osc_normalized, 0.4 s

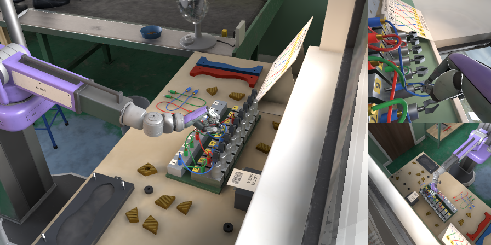R 854 99 136, 84 11 -52, 24 80 55, 0, tips 16 43 122, 17 52 120, 6 33 71, -8 28 64, -17 31 56. Base. Camera 1186 -884 962, -34 72 -61, 92 40 -4

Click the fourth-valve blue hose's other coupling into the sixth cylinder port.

[-0.001, 0.002, -0.012, 0.000, 0.000, 0.000, 1.00, 0.000, 0.000, 0.000, 0.000, 0.000, 0.000, 0.000, 0.000, 0.000, 0.000, 0.000, 0.000, 0.000, 0.000, 0.000, 0.000, 0.000, 0.000]
